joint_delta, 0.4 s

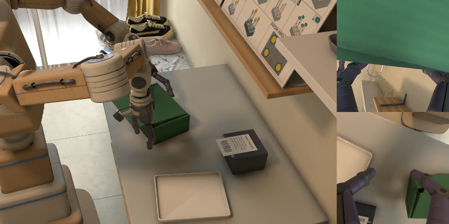R joints 119 40 -121 114 -69 13 60, 375 -294 977, 4 0 -100, -19 98 0, 60, tips 0 -38 146, 0 38 146. L joints 80 12 -116 64 2 20 9, 518 -64 932, 20 -87 -45, 90 35 -27, 85, tips 0 51 146, 0 -51 147. Torso joints 526. Base. Camera 92 -1188 1873, 29 71 -65, 93 -36 2

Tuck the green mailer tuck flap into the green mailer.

R479360566471492554617501t500500500i500500500 L501500499501499498499498t500500500i500502499
